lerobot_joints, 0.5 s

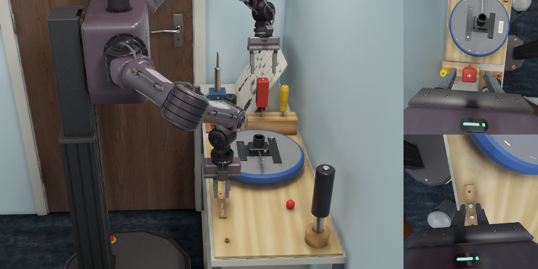R joints 92 63 -124 121 -61 -15 57, 344 -260 43, 0 1 -100, 100 -5 0, 24. L joints 122 41 -126 90 -59 37 51, 543 177 265, -2 -34 -94, -100 5 0, 67. Torso joints 729. Base. Camera 179 -1620 1035, 7 87 -50, 100 -8 0
{"right_j1.pos": 92.0, "right_j2.pos": 62.6, "right_j3.pos": -123.9, "right_j4.pos": 120.8, "right_j5.pos": -60.8, "right_j6.pos": -15.0, "right_j7.pos": 56.7, "right_grip.pos": 21, "left_j1.pos": 121.6, "left_j2.pos": 40.5, "left_j3.pos": -125.9, "left_j4.pos": 90.3, "left_j5.pos": -59.0, "left_j6.pos": 37.1, "left_j7.pos": 50.8, "left_grip.pos": 61, "t1.pos": 729.1, "forward.pos": 0.0, "left.pos": 0.0, "turn_left.pos": 0.0}

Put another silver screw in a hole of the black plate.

{"right_j1.pos": 90.6, "right_j2.pos": 62.2, "right_j3.pos": -124.4, "right_j4.pos": 119.8, "right_j5.pos": -59.3, "right_j6.pos": -15.9, "right_j7.pos": 55.9, "right_grip.pos": 21, "left_j1.pos": 121.6, "left_j2.pos": 40.6, "left_j3.pos": -125.9, "left_j4.pos": 90.3, "left_j5.pos": -58.9, "left_j6.pos": 37.0, "left_j7.pos": 50.8, "left_grip.pos": 61, "t1.pos": 729.2, "forward.pos": -0.2, "left.pos": -0.1, "turn_left.pos": 0.0}
